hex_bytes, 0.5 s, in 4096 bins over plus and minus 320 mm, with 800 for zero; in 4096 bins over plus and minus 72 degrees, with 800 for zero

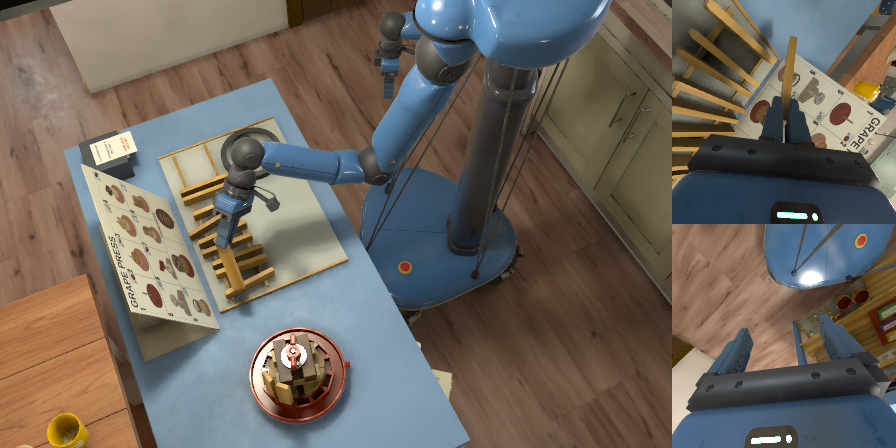R 131 1566 1423, 0 100 0, -7 0 -100, 94. L -286 1400 784, -31 78 -55, -37 -63 -69, 10. Base. Camera 2355, -2 86 51, 100 2 0

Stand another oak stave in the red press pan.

8008008008008008000009DDA019307CB90B356FF7800800800
